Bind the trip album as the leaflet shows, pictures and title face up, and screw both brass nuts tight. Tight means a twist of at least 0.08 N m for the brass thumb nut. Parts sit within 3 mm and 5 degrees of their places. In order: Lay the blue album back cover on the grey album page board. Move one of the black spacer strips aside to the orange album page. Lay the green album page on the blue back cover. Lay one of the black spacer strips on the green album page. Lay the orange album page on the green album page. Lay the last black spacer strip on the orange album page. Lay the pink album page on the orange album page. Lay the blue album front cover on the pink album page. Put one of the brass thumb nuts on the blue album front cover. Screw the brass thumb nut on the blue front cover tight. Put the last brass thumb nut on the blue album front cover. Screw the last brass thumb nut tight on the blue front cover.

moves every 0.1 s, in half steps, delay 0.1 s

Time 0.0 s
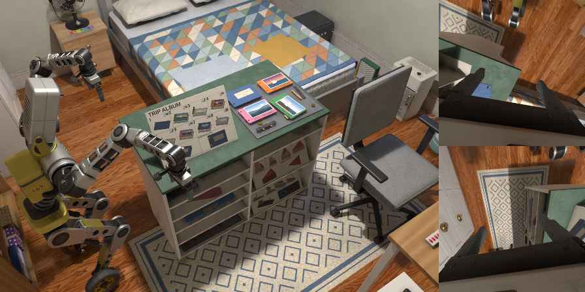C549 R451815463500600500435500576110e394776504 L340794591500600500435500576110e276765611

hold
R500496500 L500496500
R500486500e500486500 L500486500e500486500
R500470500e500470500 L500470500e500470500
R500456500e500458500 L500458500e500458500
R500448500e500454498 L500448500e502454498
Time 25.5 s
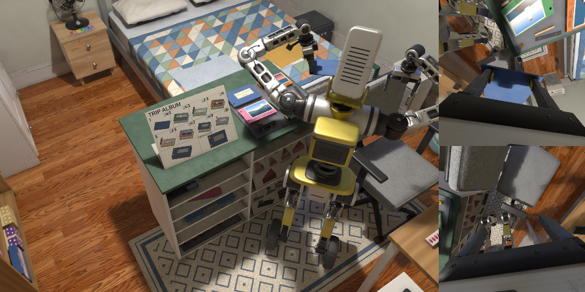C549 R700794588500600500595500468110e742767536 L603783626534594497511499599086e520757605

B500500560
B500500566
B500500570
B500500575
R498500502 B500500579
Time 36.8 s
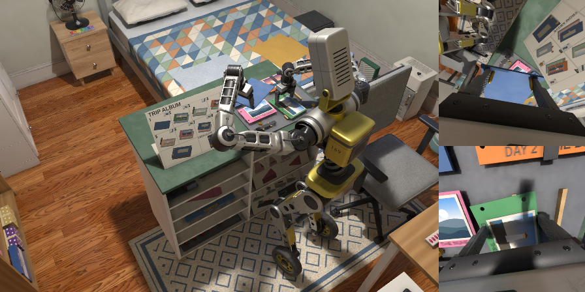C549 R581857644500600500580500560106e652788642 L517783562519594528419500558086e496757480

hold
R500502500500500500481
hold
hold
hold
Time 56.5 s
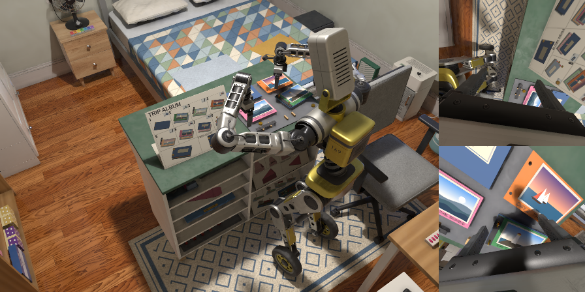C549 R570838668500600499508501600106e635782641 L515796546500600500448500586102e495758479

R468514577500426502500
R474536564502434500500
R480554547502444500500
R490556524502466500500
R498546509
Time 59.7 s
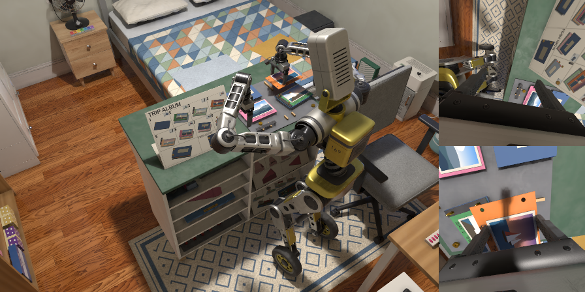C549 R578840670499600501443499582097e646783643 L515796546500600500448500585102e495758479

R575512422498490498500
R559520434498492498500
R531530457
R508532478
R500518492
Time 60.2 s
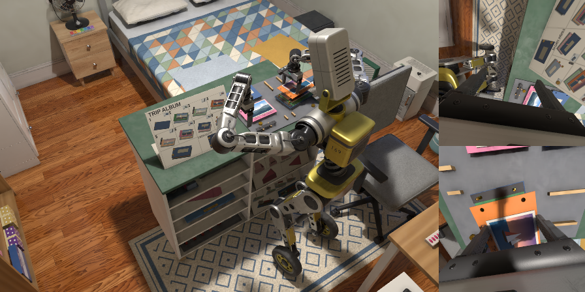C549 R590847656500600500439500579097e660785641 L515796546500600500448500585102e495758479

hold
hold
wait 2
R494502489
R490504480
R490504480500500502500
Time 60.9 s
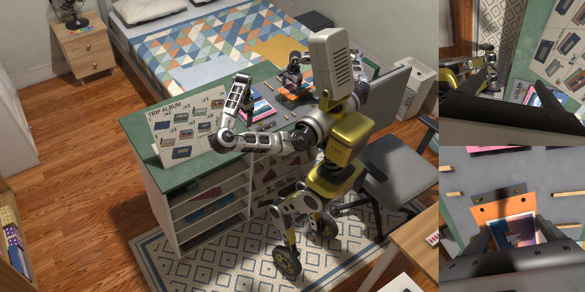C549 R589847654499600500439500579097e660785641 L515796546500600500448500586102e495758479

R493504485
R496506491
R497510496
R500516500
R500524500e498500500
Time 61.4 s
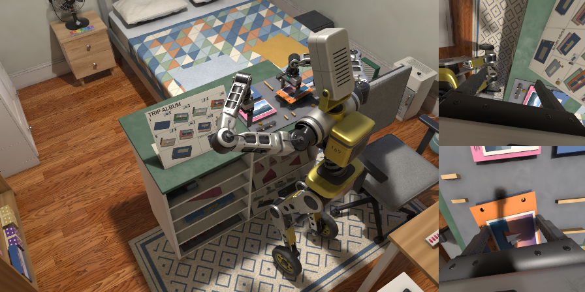C549 R588849651499600500439499579097e659786641 L515796546500600500448500586102e495758479

R500528500
R500524500
R500516500
hold
hold
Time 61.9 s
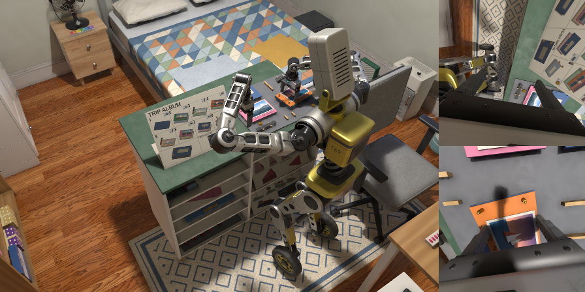C549 R588854651499600499439500579097e659787641 L515796546500600500448500585102e495758479

hold
R500500500500500500500
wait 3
R500500500500500500514
R500500500500500500509
hold
hold
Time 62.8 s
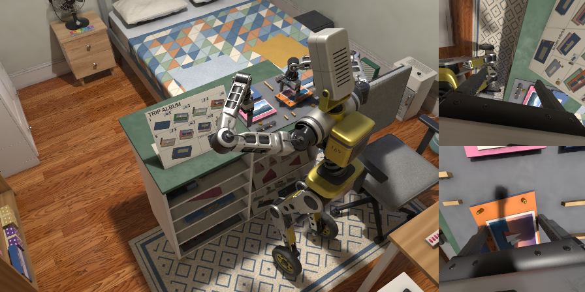C549 R588854651499600499439500579106e659787641 L515796546500600500448500585102e495758479

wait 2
R500476500
R497452496500502500500
R486434480
R474434458500504500460
R459452437500504500460
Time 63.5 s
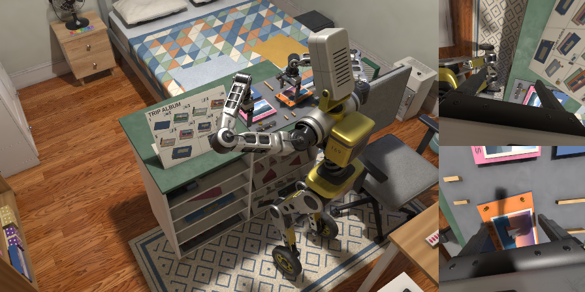C549 R585842647499600499441500581092e657783642 L515796546500600500448500585102e495758479

R451476424500506500460
R445492417500506500464
R443498415500506498500
R443500415500504498500e428496498
R445498415500504500500
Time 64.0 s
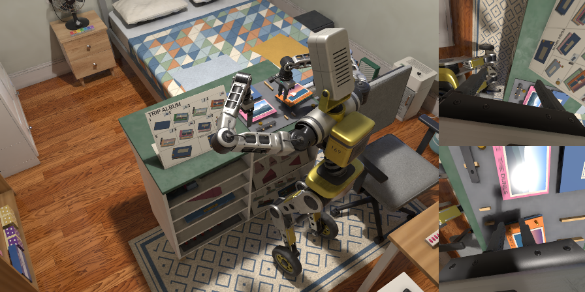C549 R572839628499600500445500583030e641783642 L515796546500600500448500586102e495758479

R445498415500506500500
R445500415500506500500
R443502415500506500500
R446508419
R456532431500504500500
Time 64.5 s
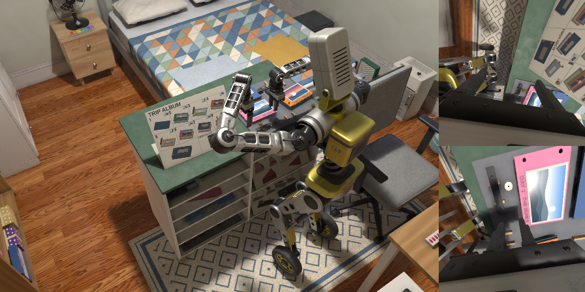C549 R557839605500600500449500586030e619783637 L515796546500600500448500586102e495758479

R467554447498504500500
R480558469
R492548489
R500528498500500502500
hold
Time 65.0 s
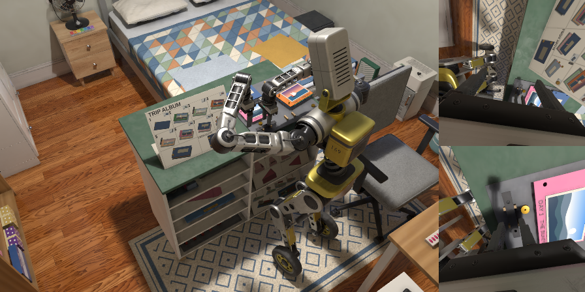C549 R551851595500600500450500587030e613790633 L515796546500600500448500586102e495758479

R500500500
hold
hold
R500514500
R500528502
R502532502
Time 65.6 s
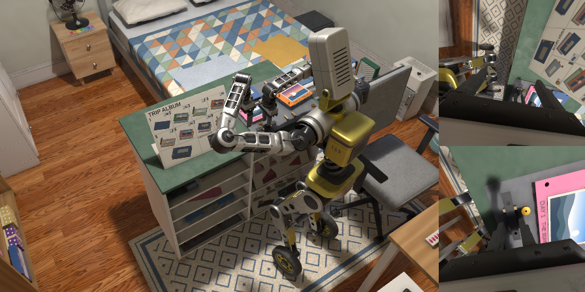C549 R551854596499600500450500587030e613792633 L515796546500600500448500585102e495758479

R502526502
R500516500
hold
hold
R500500500500502498483
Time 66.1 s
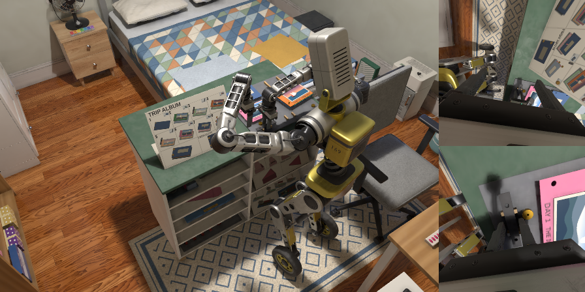C549 R551858596499600500450500587030e613793633 L515796546500600500448500585102e495758479

hold
R500500500500500500500
hold
hold
hold
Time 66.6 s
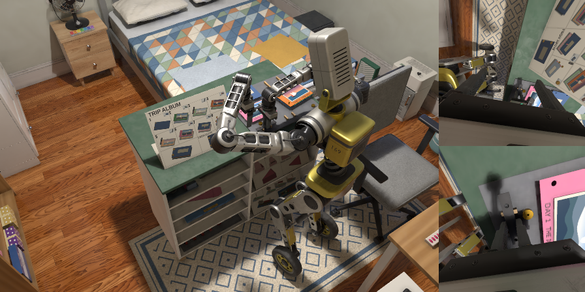C549 R551858596500600500451500587019e613793632 L515796546500600500448500585102e495758479

R500480500
R500458502500502500500
R503436506500510500500
R508430511500520500500
R519440523500538500500
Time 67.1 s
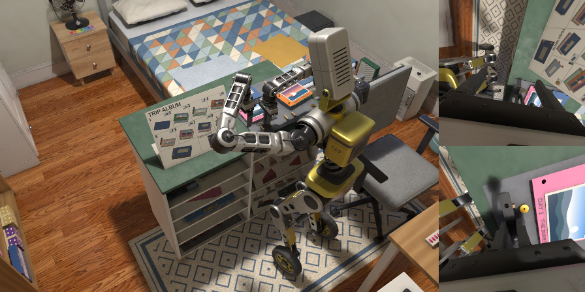C549 R552846597499600500457500590019e614788634 L515796546500600500448500586102e495758479

R527458534500554498500
R533476545500562498500e543482520
R536492548500564500500
R536502550500564500500
R536506550500564500500
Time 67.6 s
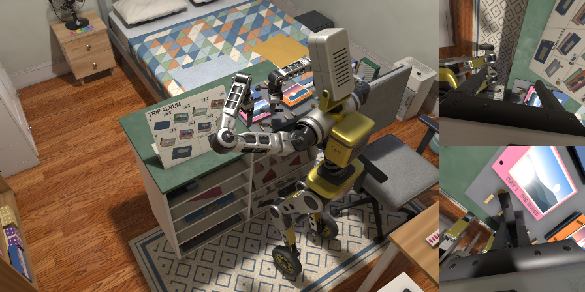C549 R561841608500600500511500599019e626784639 L515796546500600500448500585102e495758479

R536506552500564500500
R536506552500562500500
R535508552500562500500
R533512553500562498500
R527518556502556498500
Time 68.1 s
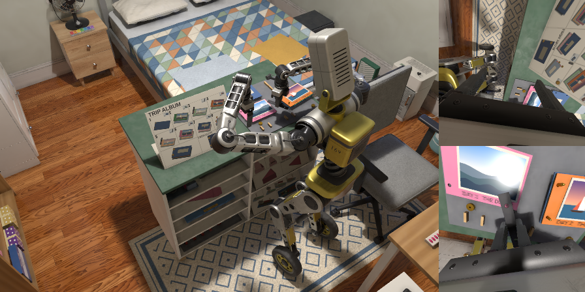C549 R570843622500600500564501577019e640786642 L515796546500600500448500586102e495758479

R523520557502546500500
R515520548500528500500
R509518537
R502512520
hold
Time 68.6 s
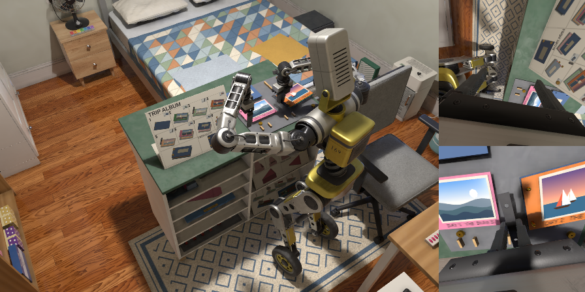C549 R574848633500600500579500561019e645788642 L515796546500600500448500585102e495758479

R500500500
hold
hold
hold
R509500513
R519502525
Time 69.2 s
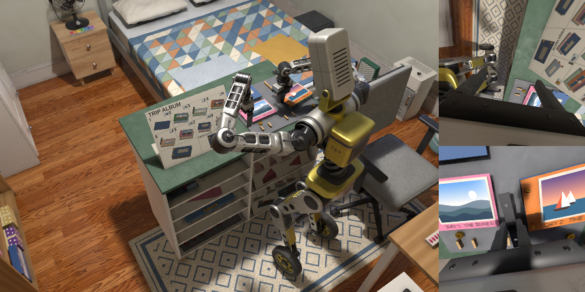C549 R575848635500600500579500561019e646788642 L515796546500600500448500585102e495758479

R525504534
R527504534
R524504530
R519504523
R509506515
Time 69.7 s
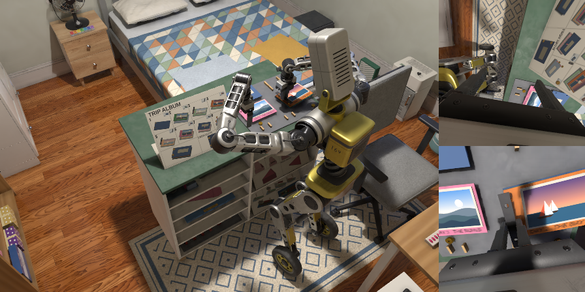C549 R580848642500600500579500561019e652788642 L515796546500600500448500586102e495758479

R503510506
R500516500
R500522500
R500524500
R502524500500500500500e502502500
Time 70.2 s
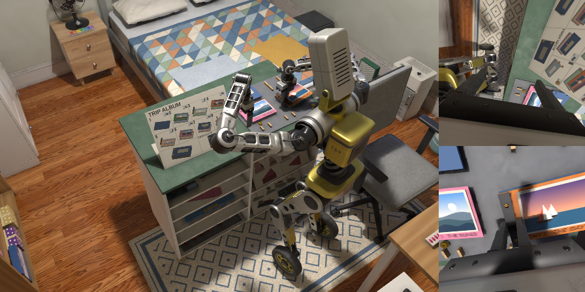C549 R581854642500600500579500561019e652789642 L515796546500600500448500585102e495758479

R500514500
hold
hold
R500502500500500500514
R500502500500500500505
hold
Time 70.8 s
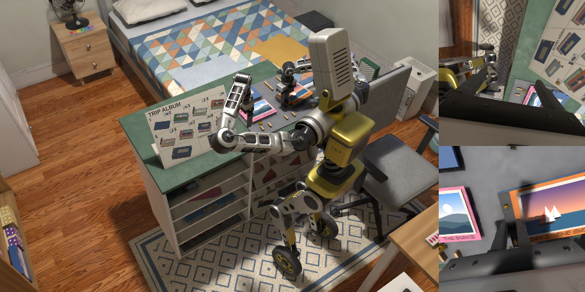C549 R581854642500600500579500561032e652789642 L515796546500600500448500586102e495758479

hold
hold
hold
R498474498
R493446497500496500540
R474428491500480502540
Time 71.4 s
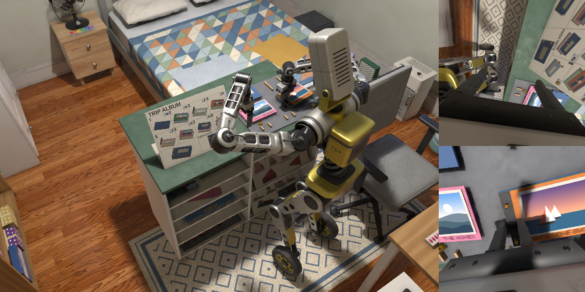C549 R580851642500600500579500561024e652787642 L515796546500600500448500585102e495758479

R453434478500462500540
R431454470500446500540
R420478466500436498534
R416492463500430500500
R414496464500430500500
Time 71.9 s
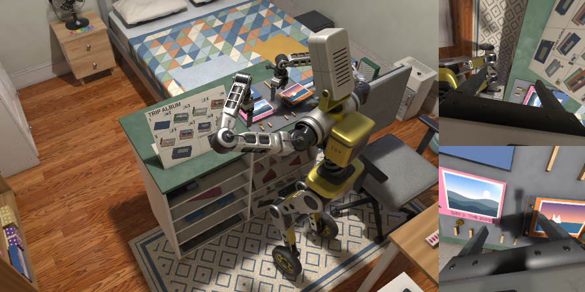C549 R565839636500600500546500589106e634784641 L515796546500600500448500585102e495758479

R414496464500430500500
R414498464500430500500
R414502464500430502500
R416510465500430502500
R427530471500434502500
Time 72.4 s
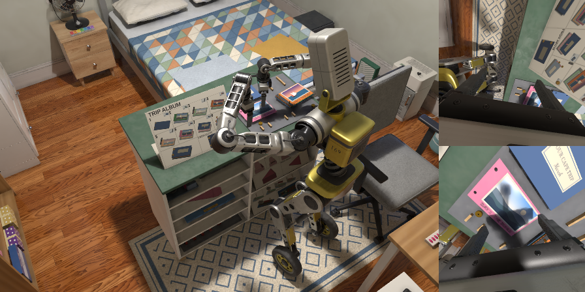C549 R540839625500600500476500597106e611784633 L515796546500600500448500586102e495758479

R445552478500442500500
R471558487500466500500
R489548496500488502500
R500528502
R502510500
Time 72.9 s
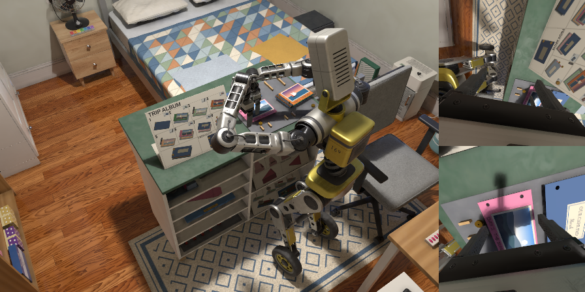C549 R532850622500600500451500587106e604789628 L515796546500600500448500586102e495758479

hold
R500500500
hold
hold
R500514500
R500528500
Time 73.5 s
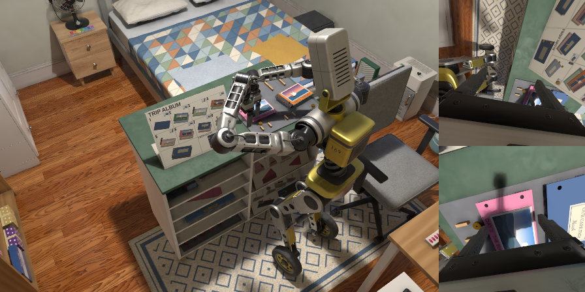C549 R532853622500600500451500587106e604790628 L515796546500600500448500585102e495758479

R500532500
R500524498
R500514498
R500506500
hold
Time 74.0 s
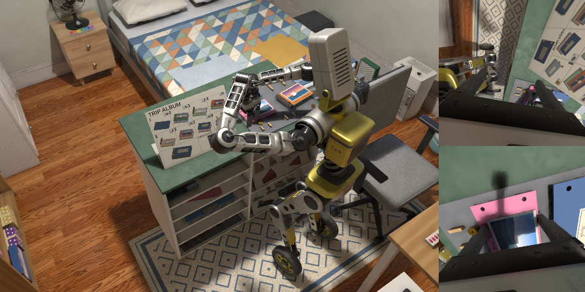C549 R532857622500600500451500587106e604792627 L515796546500600500448500585102e495758479

R500500500500500500482
hold
hold
hold
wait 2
R500480500
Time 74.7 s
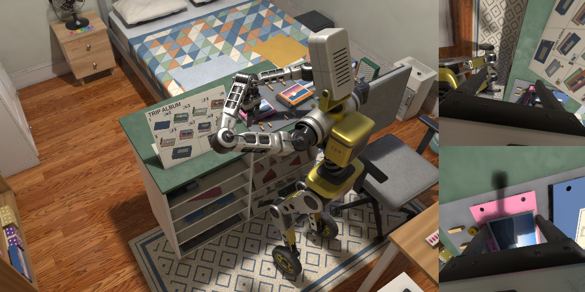C549 R532857622500600500451500587097e604792627 L515796546500600500448500585102e495758479

R502458502
R511432506502498500500
R527422511500496500500
R552436525500496500500
R576462536500494498500
